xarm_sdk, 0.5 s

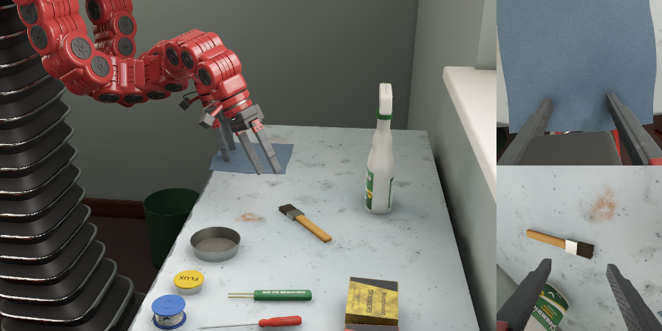R 629 -289 983, 45 -14 -88, -55 73 -40, 71. L 484 0 895, 25 0 -97, 0 -100 0, 69. Camera 801 -1465 1526, -16 90 -41, 99 17 -2
right.set_servo_cartesian([628.9, -288.7, 983.4, -155.8, 14.4, -136.4])
right.set_gripper_position(754)
left.set_servo_cartesian([484.4, 0.2, 894.7, -180.0, -14.2, 0.2])
left.set_gripper_position(733)

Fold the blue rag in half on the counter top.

right.set_servo_cartesian([628.9, -288.6, 983.2, -155.8, 14.3, -136.4])
left.set_servo_cartesian([478.7, 0.8, 890.7, -179.8, -13.9, 0.1])
